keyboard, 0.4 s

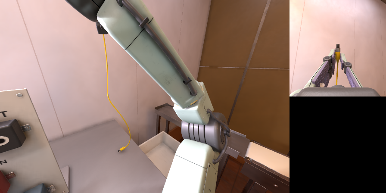R -136 -200 360, -28 -42 86, 96 -5 29, 13. Base. Head -22 19. Camera 1354, 0 33 94, 100 0 0

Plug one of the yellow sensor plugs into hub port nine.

> r21 i4 j3 x13
